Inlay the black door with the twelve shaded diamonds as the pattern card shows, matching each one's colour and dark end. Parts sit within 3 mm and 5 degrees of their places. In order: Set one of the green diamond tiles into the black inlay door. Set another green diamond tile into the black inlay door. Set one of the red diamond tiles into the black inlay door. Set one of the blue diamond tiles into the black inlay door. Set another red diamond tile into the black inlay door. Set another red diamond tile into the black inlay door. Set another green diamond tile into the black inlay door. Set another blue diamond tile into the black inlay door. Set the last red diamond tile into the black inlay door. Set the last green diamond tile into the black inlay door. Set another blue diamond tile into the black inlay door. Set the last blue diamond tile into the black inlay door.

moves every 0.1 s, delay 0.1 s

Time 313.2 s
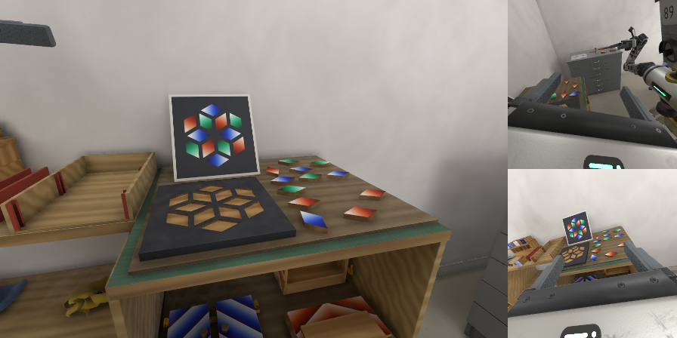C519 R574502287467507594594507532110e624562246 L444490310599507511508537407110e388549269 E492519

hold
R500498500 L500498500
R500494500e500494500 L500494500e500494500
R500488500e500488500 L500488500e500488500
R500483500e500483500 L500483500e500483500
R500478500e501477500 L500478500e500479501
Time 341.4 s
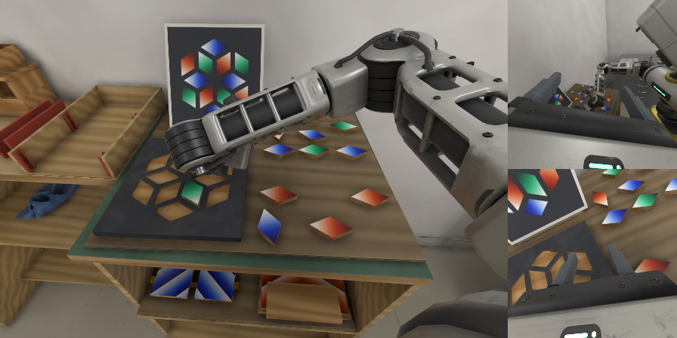C543 R495586360527565571593500464057e549529330 L422480294592507539534537414110e380540238 E475543

R546499530501515500500
R546500530501514499500e523498498
R545500530501514499500e522496497
R545501530501515499500
R545501530501514500500
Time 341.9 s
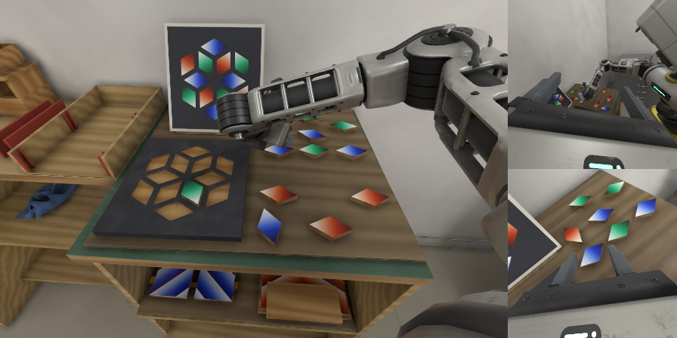C543 R520585377547564561580500439057e561527329 L422479294592507539534537414110e380539239 E475543

R546502530500514500500
R546503529501514499500 L501500500
R544503529501514499500
R544504529501514499500
R545505529501514499500e498504500
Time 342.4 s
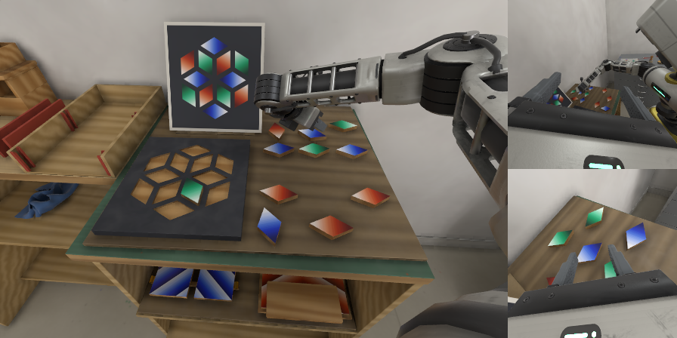C543 R545586393562563547561500420057e567530327 L422479294592507539534537414110e380539239 E475543

R543506528501514499500e491504502
R538506525501513499500e487507502
R533507522500510499500
R525507517500508500500
R517507512501506500500
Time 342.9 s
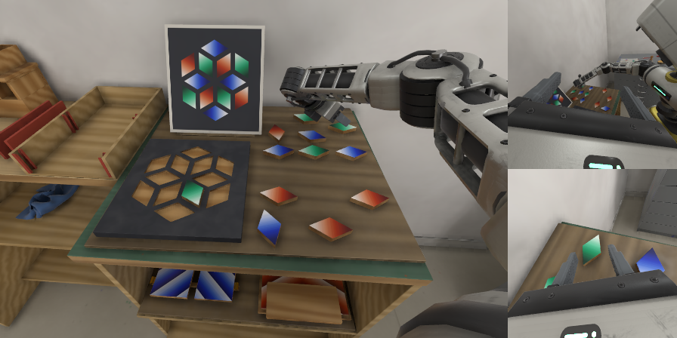C543 R565591406572562532541500409057e560536328 L422481294592507539534537414110e380540238 E475543

R509507508
R505506504500501500500
R502503502
hold
hold
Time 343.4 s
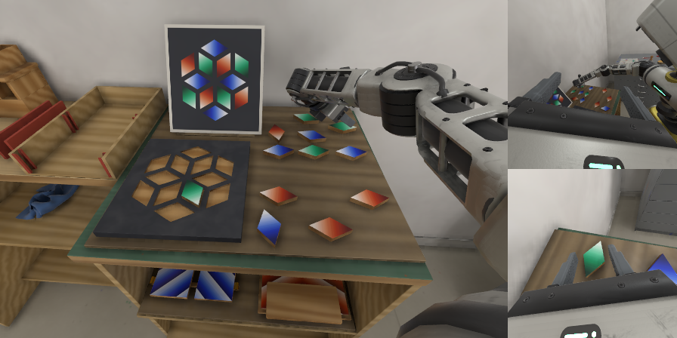C543 R568594408573562530538500408057e556538329 L422481294592507539534537414110e380540238 E475543

hold
hold
hold
R499500500
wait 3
R502504502
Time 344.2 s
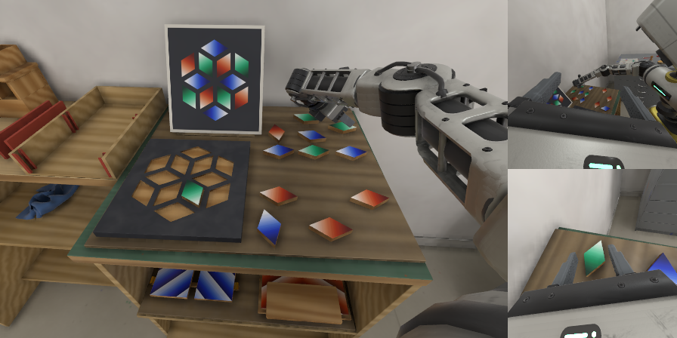C543 R568594408573562530538500408057e556538329 L422481294592507539534537414110e380540238 E475543

R505508503500501500500
R505509503
R503509503
R501509501
R500509500
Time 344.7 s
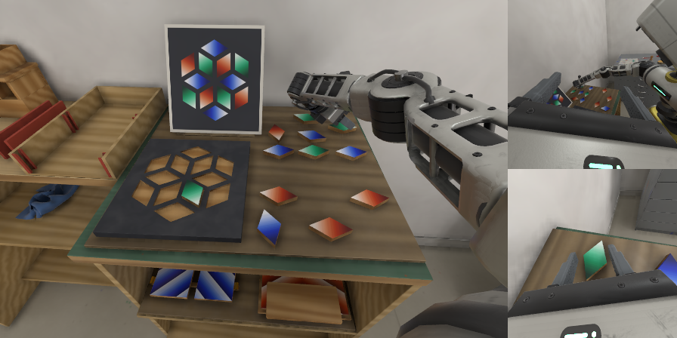C543 R570598409573562529537500407057e552542328 L422481294592507539534537414110e380540238 E475543

R500506501
R500504500
R500502500
R500501500500500500475
R500500500
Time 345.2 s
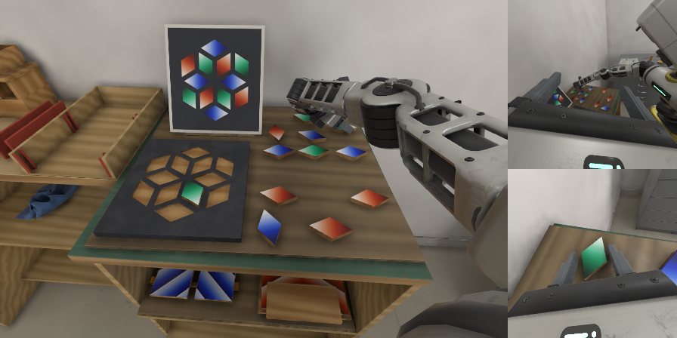C543 R570600410573562529537500407057e551544328 L422481294592507539534537414110e380540238 E475543

hold
hold
R500498500
R500492500
R499485500
